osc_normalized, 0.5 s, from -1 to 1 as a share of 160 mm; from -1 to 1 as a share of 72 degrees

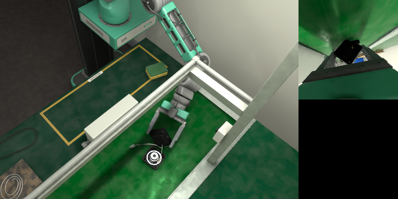R 658 -277 810, 19 -80 -57, 97 24 0, 96. Camera 884 -638 1767, -34 40 -85, 70 71 6

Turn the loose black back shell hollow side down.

[-0.018, 0.069, -0.073, 0.000, 0.000, 0.000, -0.73]
